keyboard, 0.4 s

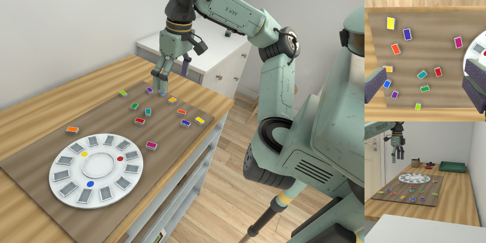R 13 336 542, 0 100 0, -57 0 -82, 109. Base. Camera 543, 8 67 74, 99 -12 0

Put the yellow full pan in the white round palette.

> d46 f55 w18 e3 x57
